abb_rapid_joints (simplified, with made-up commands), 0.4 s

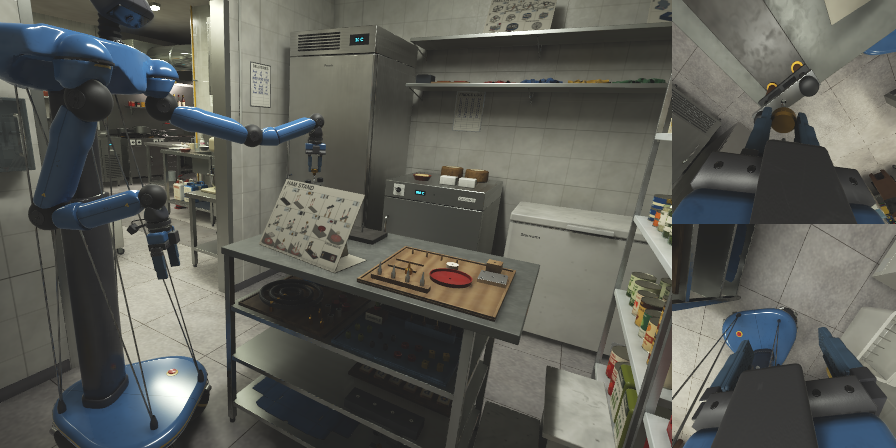R joints 0 -31 140 0 -100 -4, 269 -215 918, 15 0 -99, 8 -100 1, 94. L joints 31 68 42 0 -110 -111, 648 554 1146, 0 0 -100, -98 -17 0, 35. Torso joints 735. Base. Camera 778 -1300 1383, -1 96 -26, 100 2 5
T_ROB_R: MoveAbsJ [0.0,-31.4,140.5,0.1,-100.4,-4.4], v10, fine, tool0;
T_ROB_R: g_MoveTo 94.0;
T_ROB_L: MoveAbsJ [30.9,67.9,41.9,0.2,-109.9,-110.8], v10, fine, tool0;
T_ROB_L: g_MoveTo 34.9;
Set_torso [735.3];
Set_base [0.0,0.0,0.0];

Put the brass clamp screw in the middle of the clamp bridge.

T_ROB_R: MoveAbsJ [-0.1,-31.4,140.5,0.0,-100.4,-4.3], v10, fine, tool0;
T_ROB_L: MoveAbsJ [30.9,67.4,41.5,0.2,-109.0,-110.9], v20, fine, tool0;
T_ROB_L: g_MoveTo 0.1;
